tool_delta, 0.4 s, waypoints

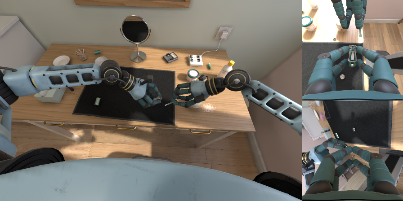R 103 448 266, -76 65 7, 59 73 -35, 0, tips 19 -7 131, 19 6 130, -19 8 131, -19 -8 131. L 19 467 272, 70 71 -7, -9 0 -100, 14, tips 19 15 130, 19 -15 130, -19 -17 130, -19 15 130. Base. Head 6 60. Camera 618, 0 87 50, 100 0 0

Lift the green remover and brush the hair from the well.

R500490482500500582500t500502499i500497499m500495499r500505499 L500500500500500500486t500486495i500527486m500531482r500468480 B500500500
